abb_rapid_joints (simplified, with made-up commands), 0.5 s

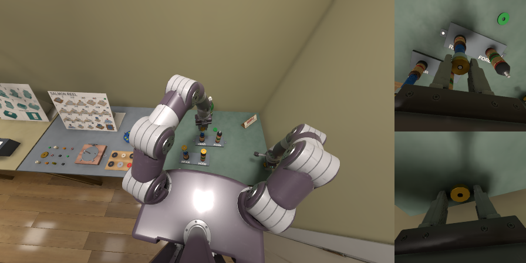R joints 30 50 55 65 -73 10 132, 364 -408 17, 1 -21 -98, 100 1 1, 49. L joints -17 38 31 80 0 31 -145, 471 62 184, 1 0 -100, 30 -95 0, 32. Torso joints 867. Base. Camera 10 11 908, 51 10 -86, 18 -98 0
T_ROB_R: MoveAbsJ [29.8,50.2,55.2,64.9,-73.3,10.5,132.3], v10, fine, tool0;
T_ROB_R: g_MoveTo 49.1;
T_ROB_L: MoveAbsJ [-17.1,37.8,30.6,80.5,-0.1,30.8,-145.1], v10, fine, tool0;
T_ROB_L: g_MoveTo 32.2;
Set_torso [867.5];
Set_base [0.0,0.0,0.0];

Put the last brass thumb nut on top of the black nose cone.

T_ROB_R: MoveAbsJ [29.8,50.3,54.9,65.1,-73.1,10.5,132.2], v10, fine, tool0;
T_ROB_R: g_MoveTo 22.9;
T_ROB_L: MoveAbsJ [-17.1,38.0,30.4,80.2,-0.1,31.0,-145.6], v10, fine, tool0;
T_ROB_L: g_MoveTo 47.1;
